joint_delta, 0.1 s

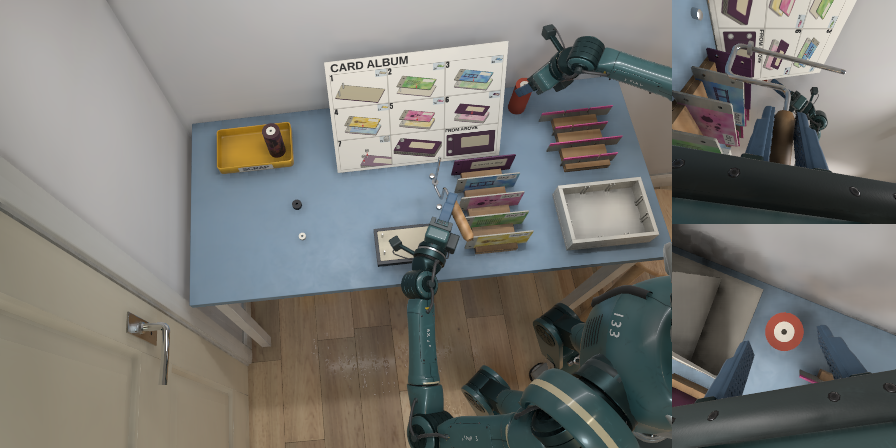R joints 82 53 -83 77 -106 67 -155, 622 -363 926, 43 0 -90, 1 -100 1, 70. L joints 24 30 -36 103 -83 28 35, 511 16 951, 47 -88 -2, 2 -1 100, 21. Torso joints 367. Base. Camera 217 475 2119, 33 -18 -93, -63 -77 -7

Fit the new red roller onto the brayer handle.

R479479496463495473488500 L500500500501500500501479
